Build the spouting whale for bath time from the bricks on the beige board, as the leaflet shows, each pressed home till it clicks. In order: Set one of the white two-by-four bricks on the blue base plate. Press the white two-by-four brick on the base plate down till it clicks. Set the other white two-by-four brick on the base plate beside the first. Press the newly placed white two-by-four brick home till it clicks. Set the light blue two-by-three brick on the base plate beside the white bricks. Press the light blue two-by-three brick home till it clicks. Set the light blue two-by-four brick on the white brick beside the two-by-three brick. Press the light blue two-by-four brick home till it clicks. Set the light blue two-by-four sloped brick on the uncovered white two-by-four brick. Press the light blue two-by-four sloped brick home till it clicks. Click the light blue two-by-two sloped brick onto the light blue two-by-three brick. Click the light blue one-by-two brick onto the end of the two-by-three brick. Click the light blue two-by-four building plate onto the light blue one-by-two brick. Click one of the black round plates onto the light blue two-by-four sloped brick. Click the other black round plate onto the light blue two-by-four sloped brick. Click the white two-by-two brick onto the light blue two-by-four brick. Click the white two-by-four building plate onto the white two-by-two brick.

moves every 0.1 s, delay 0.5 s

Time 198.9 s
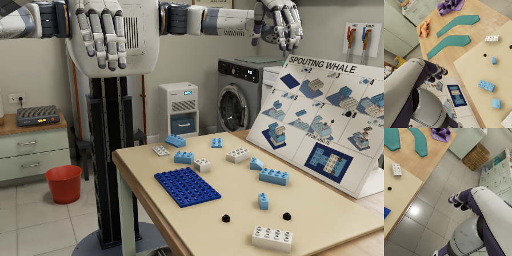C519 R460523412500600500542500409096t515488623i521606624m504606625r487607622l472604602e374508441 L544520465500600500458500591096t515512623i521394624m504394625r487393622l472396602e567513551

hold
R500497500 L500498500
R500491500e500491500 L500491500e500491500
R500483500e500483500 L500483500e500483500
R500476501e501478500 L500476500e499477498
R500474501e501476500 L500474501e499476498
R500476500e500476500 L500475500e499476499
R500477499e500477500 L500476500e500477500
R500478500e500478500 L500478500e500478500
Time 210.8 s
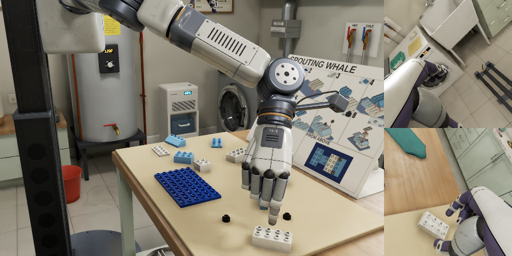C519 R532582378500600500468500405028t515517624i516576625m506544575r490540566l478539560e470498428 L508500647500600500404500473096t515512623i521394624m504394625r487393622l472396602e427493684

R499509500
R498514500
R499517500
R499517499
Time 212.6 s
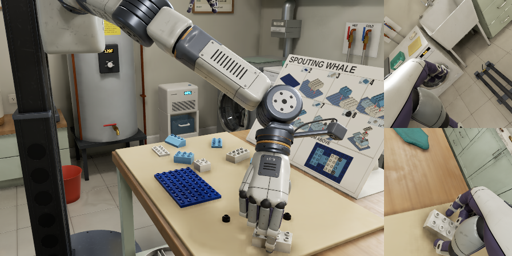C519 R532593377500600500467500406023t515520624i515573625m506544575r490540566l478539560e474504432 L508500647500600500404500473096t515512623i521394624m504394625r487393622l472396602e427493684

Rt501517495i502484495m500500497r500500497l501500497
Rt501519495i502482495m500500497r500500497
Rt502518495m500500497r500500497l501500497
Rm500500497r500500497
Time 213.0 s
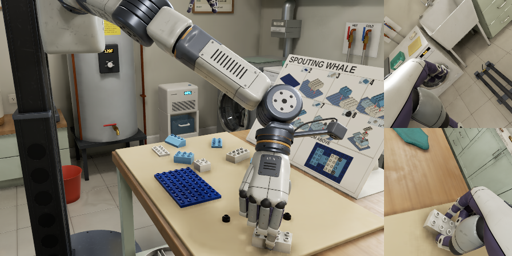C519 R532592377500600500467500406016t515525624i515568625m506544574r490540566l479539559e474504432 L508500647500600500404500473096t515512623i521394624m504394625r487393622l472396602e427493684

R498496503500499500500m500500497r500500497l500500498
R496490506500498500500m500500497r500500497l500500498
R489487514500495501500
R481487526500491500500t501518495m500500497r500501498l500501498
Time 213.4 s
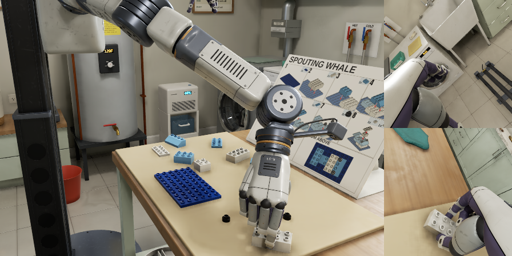C519 R532592377500600500467500406014t515526624i515567625m506544569r490540561l479539555e474504432 L508500647500600500404500473096t515512623i521394624m504394625r487393622l472396602e427493684

R475490535500487500500
R472493539500486500500
R471495542500485500500m500501499r499501499l500501499
R471496542501485500500
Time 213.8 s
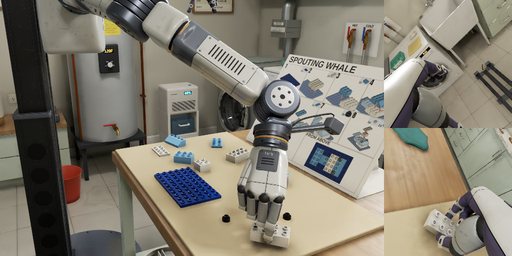C519 R529589382500600500472500404014t515526624i515567625m507544566r490540558l479539553e469499428 L508500647500600500404500473096t515512623i521394624m504394625r487393622l472396602e427493684

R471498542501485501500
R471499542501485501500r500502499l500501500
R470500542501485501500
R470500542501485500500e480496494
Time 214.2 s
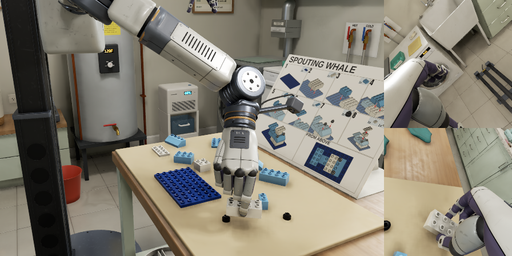C519 R518586396500600499490499400015t515526624i515567625m507544564r490541557l479541552e452492418 L508500647500600500404500473096t515512623i521394624m504394625r487393622l472396602e427493684

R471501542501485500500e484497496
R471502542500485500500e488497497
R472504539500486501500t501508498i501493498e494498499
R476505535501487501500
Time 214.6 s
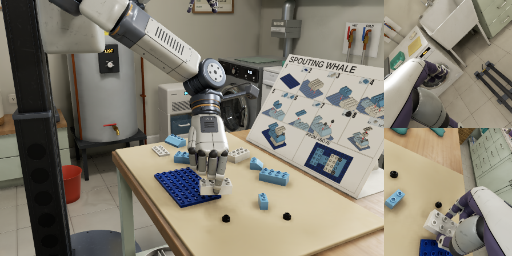C519 R506585415500600499513499401015t515526624i515567625m507545563r490543556l478542551e440488415 L508500647500600500404500473096t515512623i521394624m504394625r487393622l472396602e427493684

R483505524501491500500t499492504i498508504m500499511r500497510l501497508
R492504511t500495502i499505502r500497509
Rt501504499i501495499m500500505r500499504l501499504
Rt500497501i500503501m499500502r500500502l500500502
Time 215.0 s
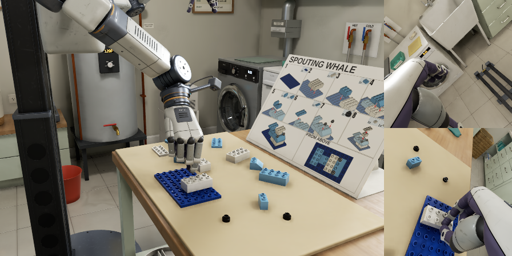C519 R494585432500600499534499406000t516541620i517552621m507545563r490543556l478542551e435487414 L508500647500600500404500473096t515512623i521394624m504394625r487393622l472396602e427493684

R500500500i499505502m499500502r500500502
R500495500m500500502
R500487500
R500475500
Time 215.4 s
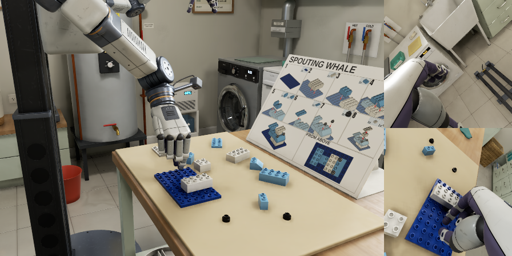C519 R490587439500600500541500409000t516538622i516555624m507544573r490540564l479539558e436487414 L508500647500600500404500473096t515512623i521394624m504394625r487393622l472396602e427493684

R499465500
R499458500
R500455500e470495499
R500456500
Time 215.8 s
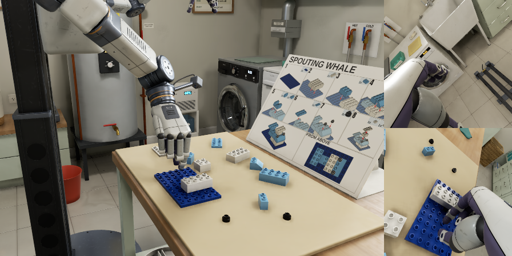C519 R490584439500600500541500409003t515534624i516560626m506544574r490540566l478539559e434486414 L508500647500600500404500473096t515512623i521394624m504394625r487393622l472396602e427493684

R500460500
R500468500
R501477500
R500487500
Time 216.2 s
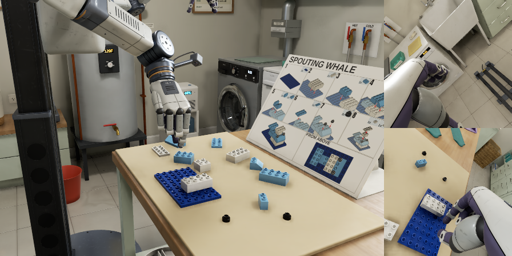C519 R490567439500600500541500409003t515533624i516560626m506544574r490540566l478539559e422483413 L508500647500600500404500473096t515512623i521394624m504394625r487393622l472396602e427493684

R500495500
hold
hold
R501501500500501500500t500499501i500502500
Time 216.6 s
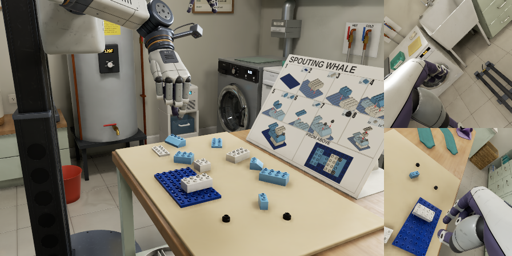C519 R490553439500600500541500409003t515533624i516560626m506544574r490540566l478539559e415482414 L508500647500600500404500473096t515512623i521394624m504394625r487393622l472396602e427493684

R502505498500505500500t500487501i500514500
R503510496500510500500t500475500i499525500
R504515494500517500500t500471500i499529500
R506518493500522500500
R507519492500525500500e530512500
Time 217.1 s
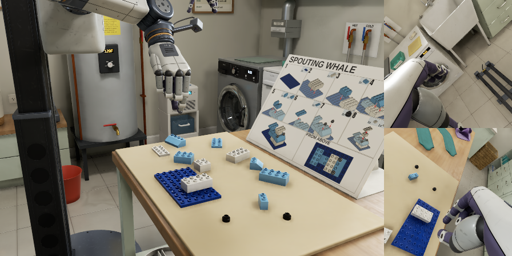C519 R490552439500600500541500409003t515533624i516560626m506544574r490540566l478539559e415481414 L508500647500600500404500473096t515512623i521394624m504394625r487393622l472396602e427493684

R507518491499527500500
R507517491499527500500
R506516492500526500500
R507516491500527500500
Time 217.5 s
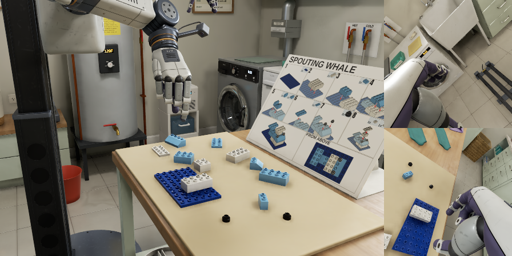C519 R491557437500600500524500403044t515507625i515588626m506544574r490540566l478539559e424483413 L508500647500600500404500473096t515512623i521394624m504394625r487393622l472396602e427493684

R507515491500527500500
R507515491500526500500
R506514491500526500500
R506514491500527500500
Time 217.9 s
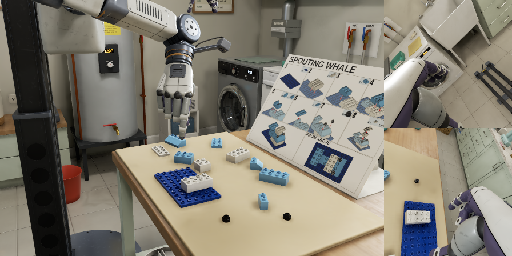C519 R494564433500600500484500401052t515501625i515593626m506544574r490540566l478539559e436487414 L508500647500600500404500473096t515512623i521394624m504394625r487393622l472396602e427493684

R507513492500526500500
R507513492500525500500
R506512492500523500500
R504510494500517500500
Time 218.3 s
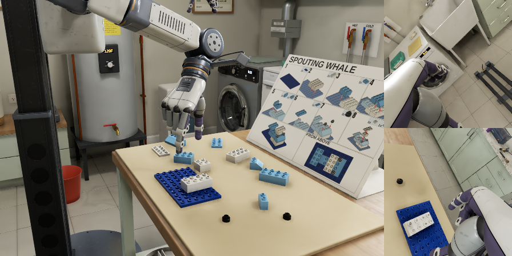C519 R497572429500600500443500418052t515501625i515593626m506544574r490540566l478539559e446489416 L508500647500600500404500473096t515512623i521394624m504394625r487393622l472396602e427493684

R503507497500510500500
R501504498500505500500
hold
hold
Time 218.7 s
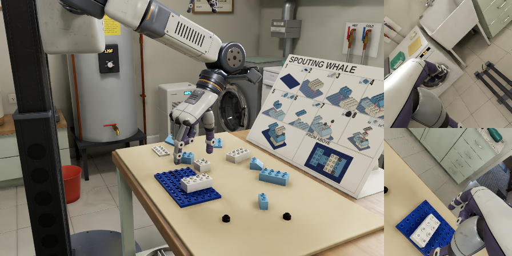C519 R499577426500600499419500441052t515501625i515593626m506544574r490540566l478539559e453492419 L508500647500600500404500473096t515512623i521394624m504394625r487393622l472396602e427493684

hold
R500506500
R499511501501500499500
R499516501
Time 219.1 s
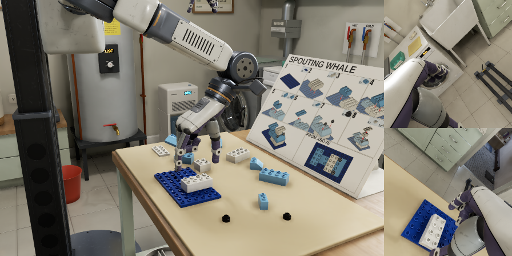C519 R500579424500600499412499453052t515501625i515593626m506544574r490540566l478539559e455492419 L508500647500600500404500473096t515512623i521394624m504394625r487393622l472396602e427493684

R499517500
R500516500
R500513500
R500509500
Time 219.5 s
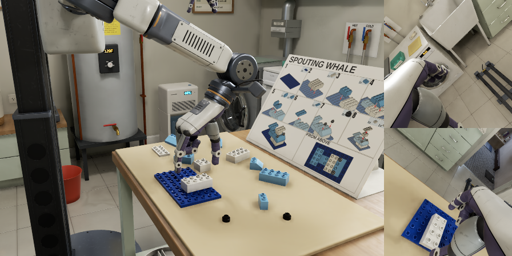C519 R500582425500600500412500453052t515501625i515593626m506544574r490540566l478539559e455493420 L508500647500600500404500473096t515512623i521394624m504394625r487393622l472396602e427493684

R500505501
hold
R500501500
hold
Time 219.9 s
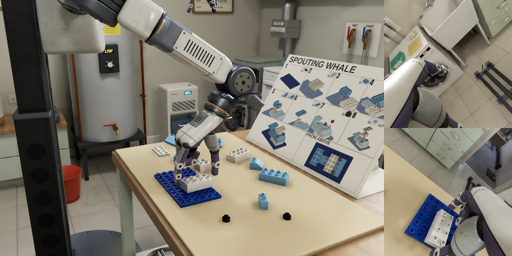C519 R500589424500600500412500453052t515501625i515593626m506544574r490540566l478539559e458494421 L508500647500600500404500473096t515512623i521394624m504394625r487393622l472396602e427493684

hold
Rt500504500i500495500
Rt500510500i500489500
Rt500510500i500489500
Rt500510500i500490500
Rt500500499i501498500
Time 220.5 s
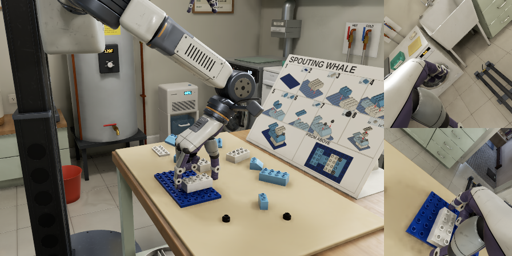C519 R500590425501600500412501453052t515501625i515593626m506544574r490540566l478539559e458495421 L508500647500600500404500473096t515512623i521394624m504394625r487393622l472396602e427493684

Rt500507500i501491500m500500498r500500498l500500499
Rt501515499i502484498m500500497r500500497l501500497
Rt501518499i501483498m500500497r500500497
Rt501521498i501481497m500500497r500500497l501501497
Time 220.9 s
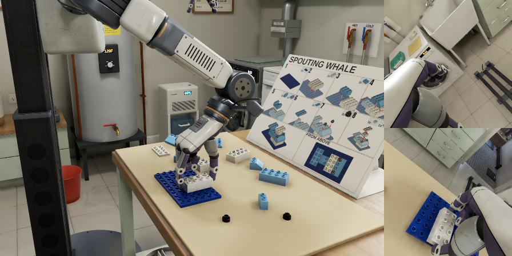C519 R500590425501600500412501453040t515508625i514584626m506544574r490540566l478539559e458495421 L508500647500600500404500473096t515512623i521394624m504394625r487393622l472396602e427493684

Rm500500497r500500497
Rm500500497r500500497l500500498
Rm500500497r500500497l500500498
R499499500
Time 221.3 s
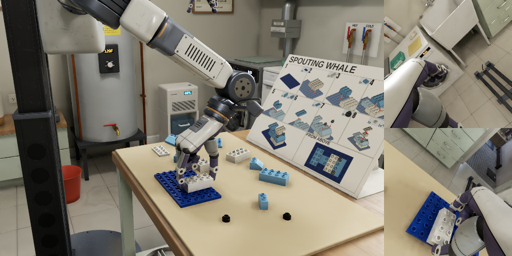C519 R500590425501600500412501453039t515508625i515581626m506544571r490540563l479539557e458495421 L508500647500600500404500473096t515512623i521394624m504394625r487393622l472396602e427493684

R498493503m500500497r500501497l500501498
R495487507
R486486518m500500497l500501498
R478490528500502501500
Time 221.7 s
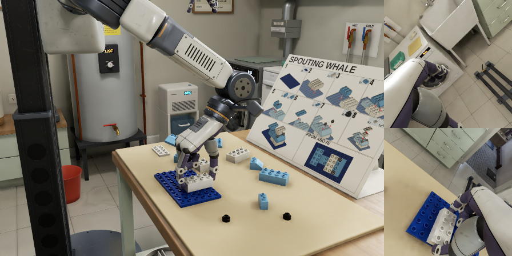C519 R500590425501600500412501453039t515509624i514582625m507544567r490540559l479540554e458495421 L508500647500600500404500473096t515512623i521394624m504394625r487393622l472396602e427493684

R476498530m500501498r500501499l500501499
R479505528500502501500
R487510518
R493511509r499501499
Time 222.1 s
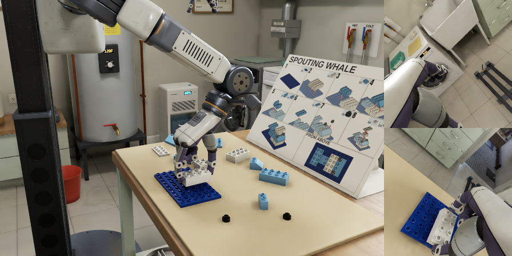C519 R496585430501600500412501453039t515509624i514582625m507544564r490541557l478541552e455493420 L508500647500600500404500473096t515512623i521394624m504394625r487393622l472396602e427493684

R497508503
hold
hold
hold
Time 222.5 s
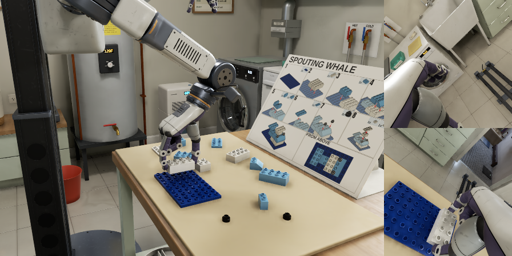C519 R489587440500600500411500455040t515509624i514582625m507545562r490542556l478542551e454493419 L508500647500600500404500473096t515512623i521394624m504394625r487393622l472396602e427493684

R501501499
R501502499500501500500
R501504499
R500504499
R500504500
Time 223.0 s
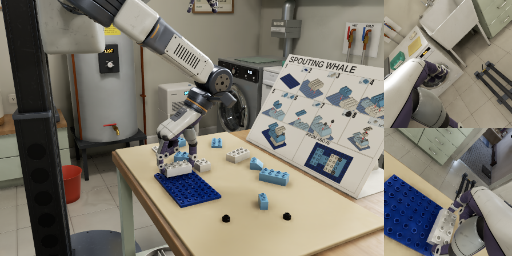C519 R488589440500600500411500455040t515509624i514582625m507545562r490543556l478542551e455494420 L508500647500600500404500473096t515512623i521394624m504394625r487393622l472396602e427493684

R500504500
R500504500
R500505500
hold
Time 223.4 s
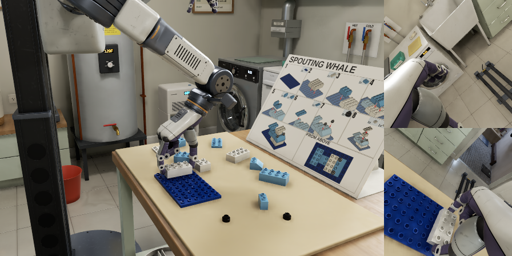C519 R488590440500600500410500456040t515509624i514582625m507545562r490543556l478542551e456494420 L508500647500600500404500473096t515512623i521394624m504394625r487393622l472396602e427493684

hold
R500502500t501515499i502486499
R500499500t500505500i500495500
R500495500t500499500i500501500
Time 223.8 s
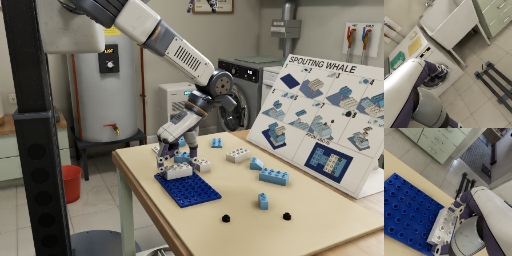C519 R488590440500600500410500456039t515509624i514582625m507545562r490543556l478542551e456495420 L508500647500600500404500473096t515512623i521394624m504394625r487393622l472396602e427493684

R500490500t500497500i500503500
R499487499t500495500i500505500
R496487498t500492500i500510500m500499505r500500503l500498504
R490491495t500496500i500508500m500499506r500499503l500499503
R484495491i501504500m500500506r500498507l501498505
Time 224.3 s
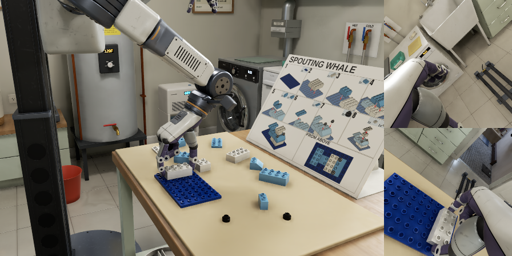C519 R488590440500600500410500456041t515508624i514582625m507545562r490543556l478542551e455494420 L508500647500600500404500473096t515512623i521394624m504394625r487393622l472396602e427493684

R481499489m500500506r500499504l501500503
R481501490m500500505l500500503
R487503494m500500504r500500502l500500502
R493505497
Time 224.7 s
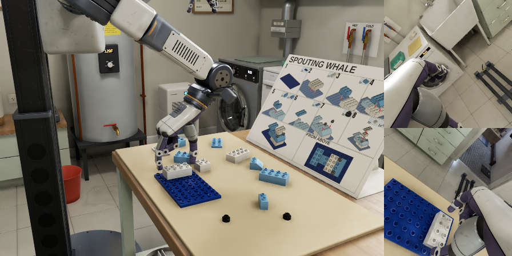C519 R487585439500600500410500456051t515501625i514591625m507544565r490542557l478541553e452492418 L508500647500600500404500473096t515512623i521394624m504394625r487393622l472396602e427493684

R498509498r500500502l501500501
R500512499r500500502l501500501
R500515500
R500519500
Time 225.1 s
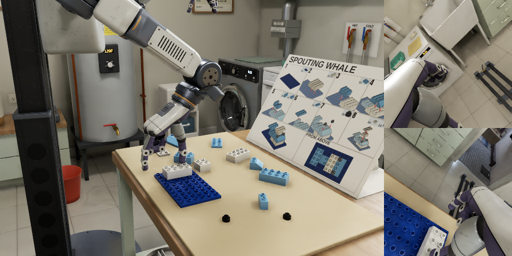C519 R479585435500600500410500456052t515501625i515593625m507544573r490541562l478540557e446490416 L508500647500600500404500473096t515512623i521394624m504394625r487393622l472396602e427493684

R501521500t499503501l500499501
R503523500
Rt498505501r500500501
Rt498506501
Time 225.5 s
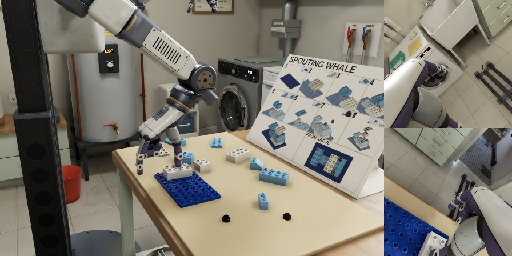C519 R478587435502600500410501456054t516500624i515593625m507544574r490541565l479540559e445489416 L508500647500600500404500473096t515512623i521394624m504394625r487393622l472396602e427493684

R504517500
R504512500t498507501
R504507500
R503502500t498507501
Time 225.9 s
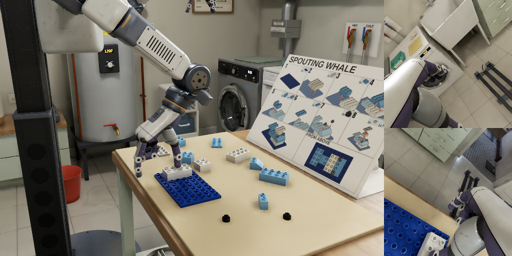C519 R478588435507600501410506457055t516498624i515593625m507544574r490541565l478539560e444489416 L506500648501600500404500473096t515512623i521394624m504394625r487393622l472396602e427493684

R502499500
R501496500t498505501
R499494500
R500494501t501498500
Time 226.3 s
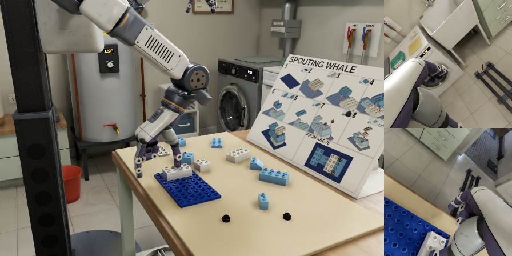C519 R478588435506600502410506456053t516500624i515593625m507544574r490541566l478539560e444489416 L507500647500600500404500473096t515512623i521394624m504394625r487393622l472396602e427493684

R500497501t502496499
hold
hold
Rt500499500
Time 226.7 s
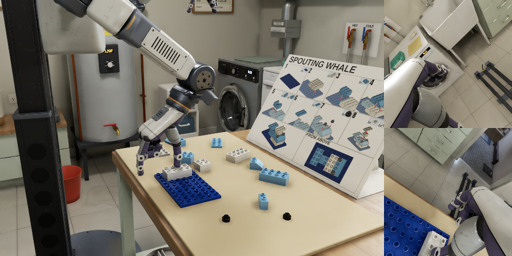C519 R479586435501600501410501456048t513505625i515593625m507544574r490541566l478539560e445489416 L508500647500600500404500473096t515512623i521394624m504394625r487393622l472396602e427493684

R501499500t500499500
R506495504500499500500
R513491510500498500500
R525491519500495500500
